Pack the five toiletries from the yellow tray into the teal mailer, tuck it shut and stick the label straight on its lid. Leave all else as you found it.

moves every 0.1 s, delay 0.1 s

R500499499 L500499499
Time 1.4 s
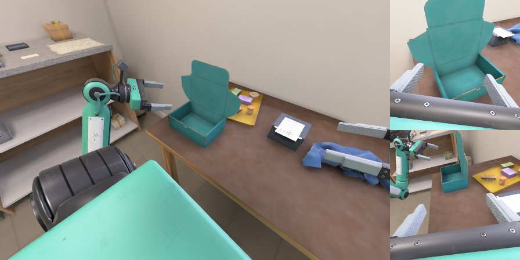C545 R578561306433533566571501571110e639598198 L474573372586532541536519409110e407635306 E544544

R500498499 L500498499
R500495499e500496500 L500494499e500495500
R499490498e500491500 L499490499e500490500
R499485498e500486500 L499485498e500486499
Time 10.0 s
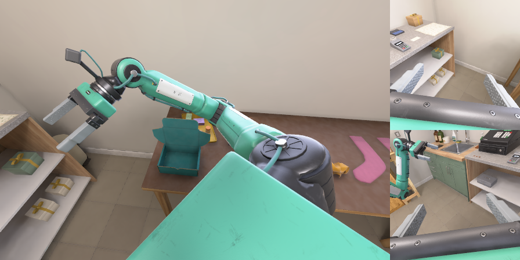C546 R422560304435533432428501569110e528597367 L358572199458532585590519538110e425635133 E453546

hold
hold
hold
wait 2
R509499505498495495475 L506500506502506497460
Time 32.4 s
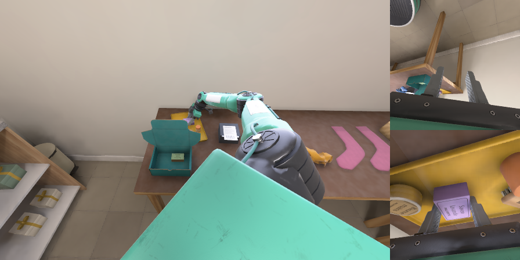C546 R489680440450586492515500401050e558591371 L328627261534582546420500559040e370596166 E448546

R502480499
R503470499e511483503
R505466500e512481503
R505471500e509486502
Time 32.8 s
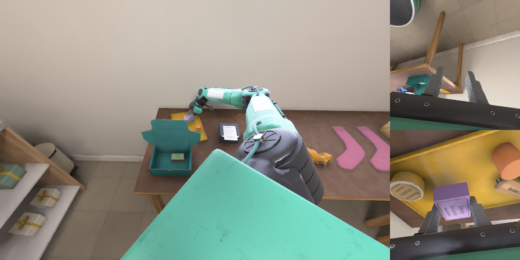C546 R490670440450587492515500401050e563586371 L328626261534582546420500559040e370596166 E448546

R503482499
R501492499
R500497499
hold
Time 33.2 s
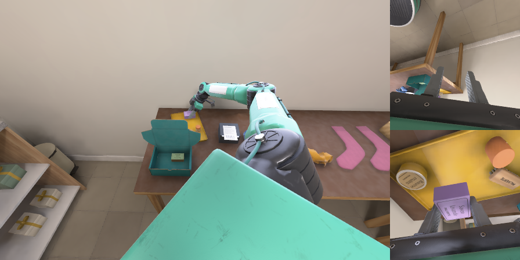C546 R491664440450586492515499401050e567581372 L328626261534582546420500559040e369596166 E448546

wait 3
R501498498
hold
R501498499
hold
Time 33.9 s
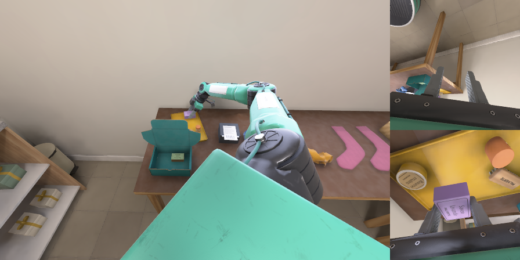C546 R491664440450586492515500401050e567581372 L328626261534582546420500559040e369596166 E448546

hold
R498491494501504500500
R496481489501508500500
R495469481500514500500
R492459474499520500500
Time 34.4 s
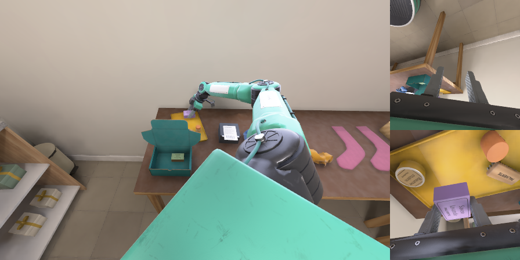C546 R490661438450587496509500400050e572578371 L328626261534582546420500559040e370596166 E448546

R490453469500523500500
R489452467500525501500
R488453465499525501500
R489454463499525501500
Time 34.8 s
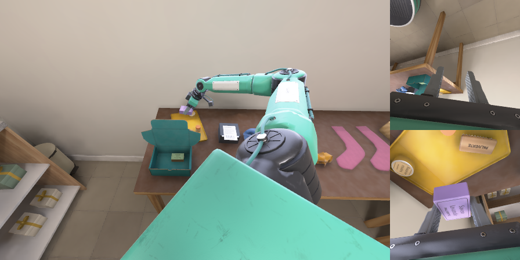C546 R486642426452587513475501403050e586565367 L328626261534582546420500559040e369596166 E448546

R490455462499526500500
R490457461499526500500
R489460458499527500500
R489462456500527501500
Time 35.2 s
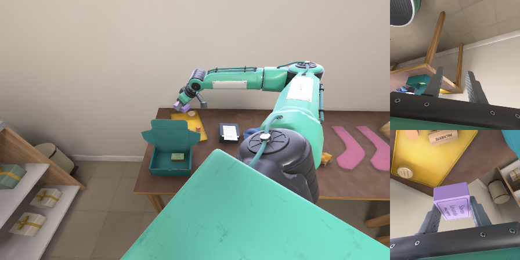C546 R481622410460587530440500420050e591559364 L328626261534582546420500559040e369596166 E448546

R488467454500528500500
R488472452499528500500e466512518
R486479449499529500500e453515522
R485487447499530500500
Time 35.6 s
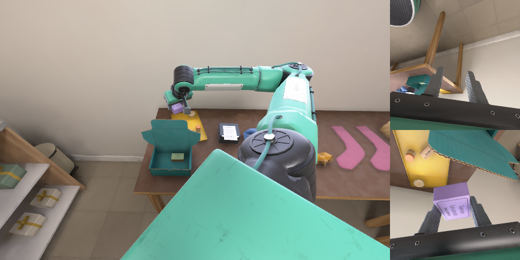C546 R476607390475586544412500452050e583562369 L328626262534582546420500559040e369596166 E448546

R484502448499528500500
R483515450499524499500
R483530456499518499500e440522509
R485541465499511500500e455512504
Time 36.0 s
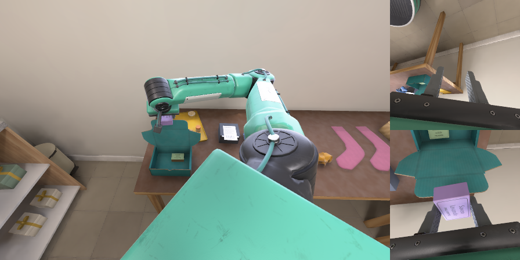C546 R469607368495586550400499491050e557572377 L328627262534582546420500559040e370596166 E448546

R488548475e470512500
R490554482e479519497
R493557489500500500500e486524495
R495557493e491525494
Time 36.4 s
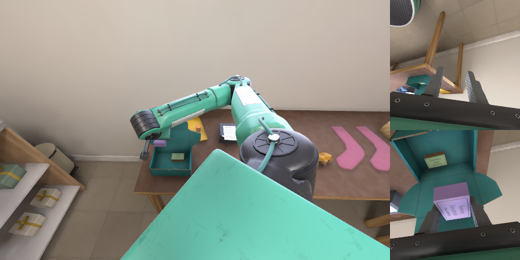C546 R463628356500587550400500501050e543579378 L328626261534582546420500559040e370596166 E448546

R496555497e493523493
R497551499e495521493
R499539500
R500524499
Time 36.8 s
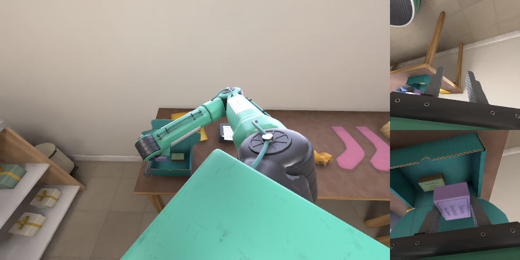C546 R461653355501586550400500501050e540589374 L328627261534582546420500559040e370596166 E448546

R501511499
hold
hold
hold
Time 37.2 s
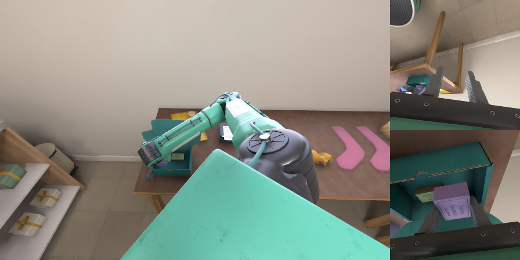C546 R461660354500587550400500501050e539592373 L328627261534582546420500559040e370596166 E448546

hold
R501499500
R501499501
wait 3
R501507500
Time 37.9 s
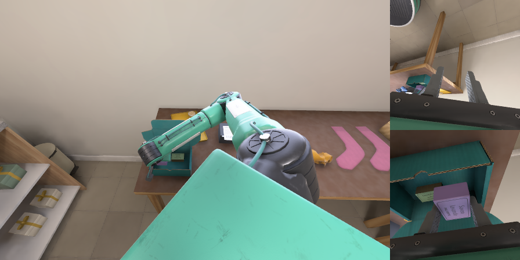C546 R461660355500587550400500501050e540592373 L328627261534582546420500559040e370596166 E448546

R501516500
R501525500
R501530500e495510496
R501529500
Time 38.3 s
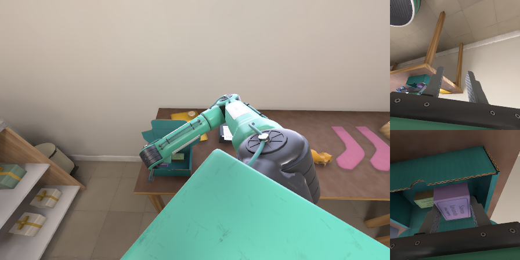C546 R461667355501587550400500501050e539595372 L328627261534582546420500559040e370596166 E448546

R501523500
R501515499
R501508499
R500503499
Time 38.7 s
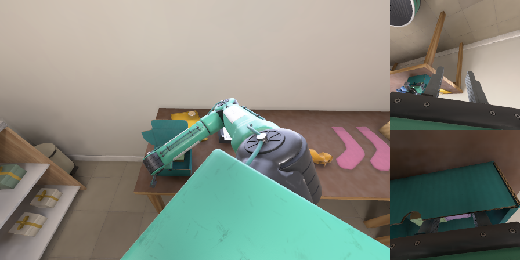C546 R461678355500587550400500501050e538599370 L328627261534582546420500559040e370596166 E448546

hold
R501499500
hold
R501498500500500500510
R501499500500500500507
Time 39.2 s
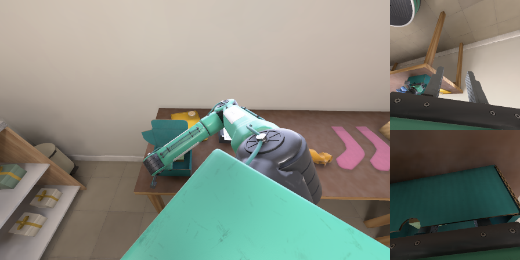C546 R461679355500587550400500501050e538600370 L328627261534582546420500559040e370596166 E448546

hold
R501499499
R501497499
R501490499
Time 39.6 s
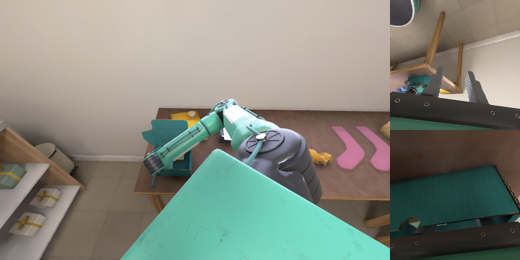C546 R461679355500587550400500501057e538600370 L328627261534582546420500559040e370596166 E448546

R501479498
R501464497e501485507
R502452498e502480509
R505445502e507477509
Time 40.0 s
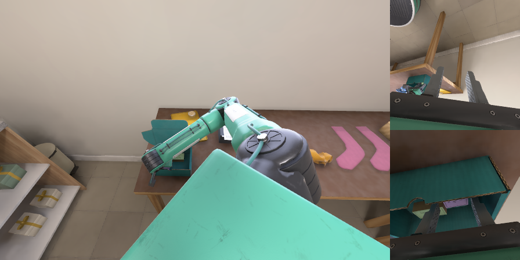C546 R461672355500587550400500501057e539596372 L328627261534582546420500559040e370596166 E448546

R508444506e511475509
R512442511e516472509
R514442515e520470508
R517443518e522470505
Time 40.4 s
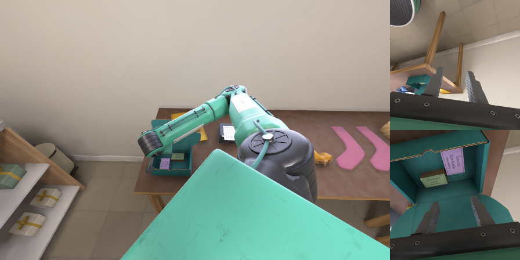C546 R464645357500587550400499501057e544584376 L328627261534582546420500559040e370596166 E448546

R519444520e526471503
R523448523e531471500
R526453527500500500500
R531463533500497500500
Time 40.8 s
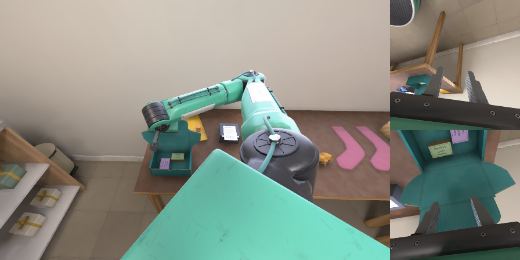C546 R472621366500587550400500501057e557571377 L328627261534582546420500559040e370596166 E448546

R535477538500493500500
R536495540501486500500
R534512540501479500500
R529526538500474500500
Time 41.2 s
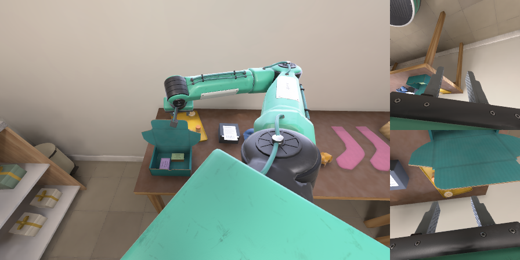C546 R486611383494587549401500489057e582561369 L328627261534582546420500559040e370596166 E448546

R525536537501470500500
R521543534501470500500
R518546531500472500500
R517549530500475500500
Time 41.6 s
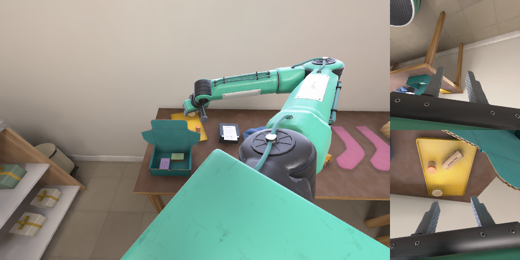C546 R497626399474587543414500449057e600553358 L328627262534582546420500559040e369596167 E448546

R516549529500477500500
R514550528500480500500
R513547526501483500500
R510537521501488500500
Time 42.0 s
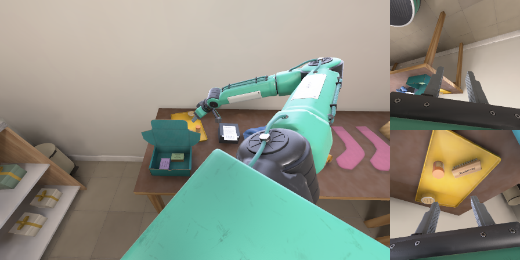C546 R504648413461587531437499422057e599554359 L328627262534582546420500559040e369596166 E448546

R508525514501492500500
R504512506
R501502500500499500500
hold
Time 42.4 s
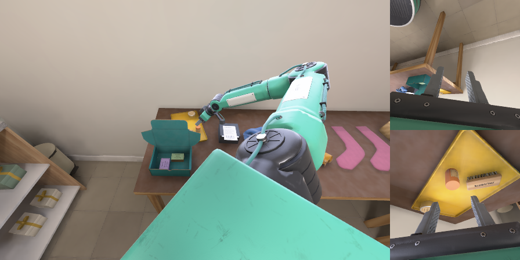C546 R508660420457586526448500415057e595558361 L328627261534582546420500559040e369596166 E448546

hold
R500499499
hold
R500499498
R499499498
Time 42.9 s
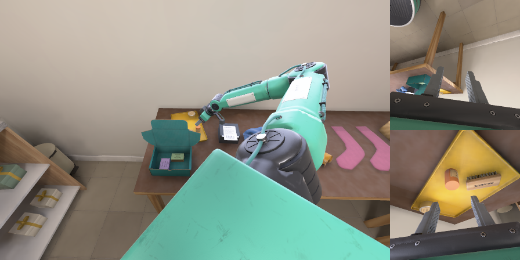C546 R508660420457586526448500415057e595559362 L328627261534582546420500559040e369596166 E448546

hold
hold
hold
R500503499500500500497
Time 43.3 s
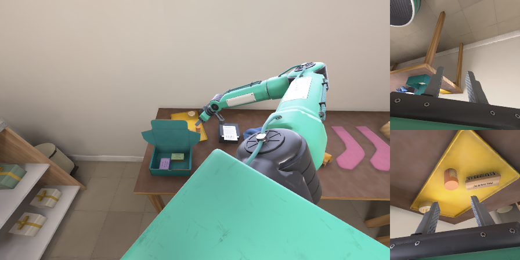C546 R507660420457586526448500415057e595559362 L328627262534582546420500559040e369596166 E448546

R500509500
R500515501
R500519502
R498523501
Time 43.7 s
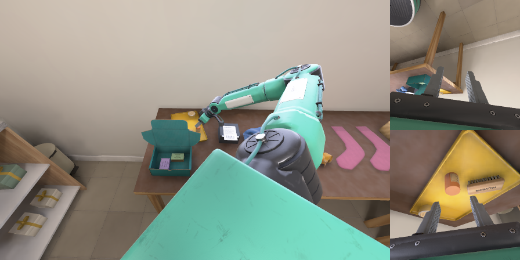C546 R507665420457586526448499415054e593561363 L328627262534582546420500559040e369596166 E448546

R498523502
R497519501
R498513501e489507506
R499506500
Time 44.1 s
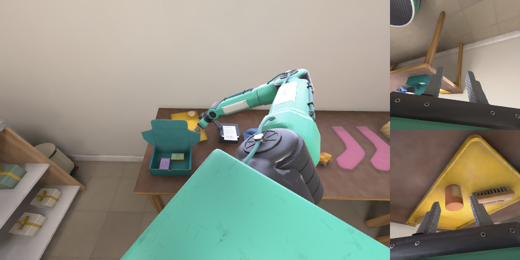C546 R506675421457587526448499415054e588566365 L328627261534582546420500559040e369596166 E448546

hold
hold
hold
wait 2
R500499499500500500474
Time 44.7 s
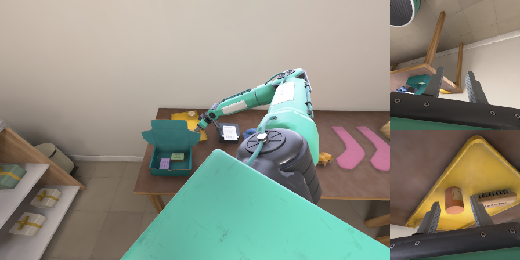C546 R506676421457586526448500415054e587566366 L328626261534582546420500559040e369596166 E448546

hold
hold
hold
R501495499
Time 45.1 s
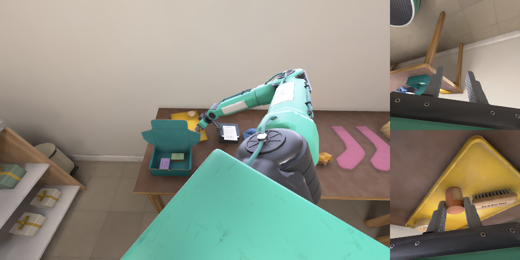C546 R506676421457586526448500415031e587566366 L328626261534582546420500559040e369596166 E448546

R501490499
R501481498
R503470497
R504467497
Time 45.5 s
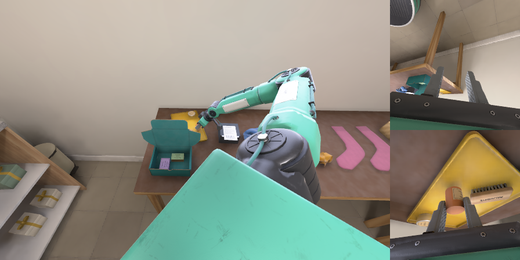C546 R506670421457587526448500415031e589564365 L328626261534582546420500559040e369596166 E448546

R504472496
R502482497
R501492498
hold
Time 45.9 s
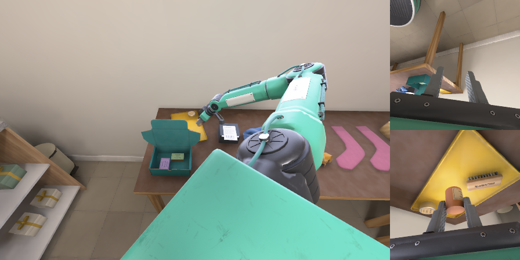C546 R507660420457586526448500415031e594559362 L328626262534582546420500559040e369596166 E448546

hold
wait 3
R501498499
hold
hold
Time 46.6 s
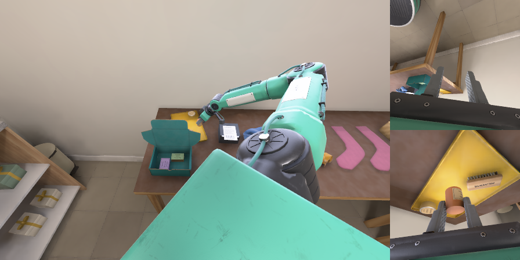C546 R507660420457587526448500415031e594559362 L328626261534582546420500559040e369596166 E448546

hold
R504500491
R508502481
R514503467500502500500
R519505456500504500500
